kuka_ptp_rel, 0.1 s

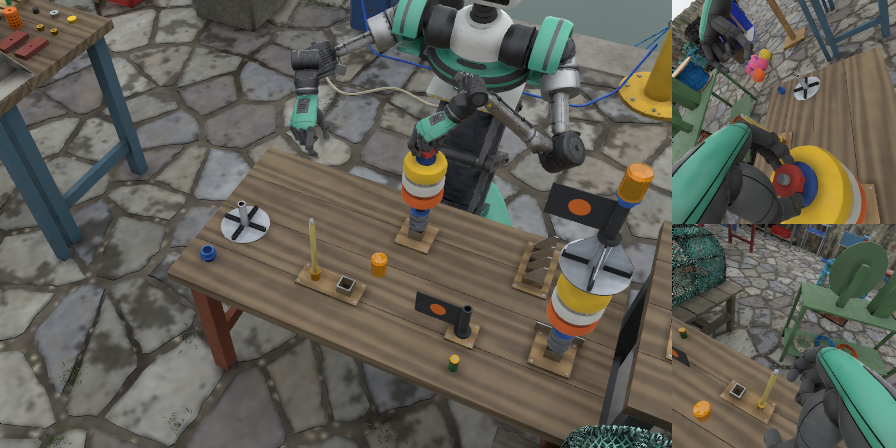R joints 72 48 -29 92 69 -85 28, 610 -243 411, -3 33 -94, 100 9 0, 39, tips 15 10 115, 15 84 116, 6 43 74, -10 40 66, -22 40 59. L joints 69 25 -42 115 65 -94 8, 460 -4 364, 0 1 -100, -51 86 1, 31, tips 16 -22 124, 24 -68 125, 6 -69 125, -10 -43 56, -22 -41 51. Torso joints 191. Base. Camera 1692 352 1523, -58 -30 -76, -44 90 -2

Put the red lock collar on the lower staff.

R: GRIP(39.1)
L: PTP_REL {A1 -0.04, A2 0.03, A3 0.06, A4 -0.25, A5 0.44, A6 0.15, A7 -0.86}
L: GRIP(15.8)
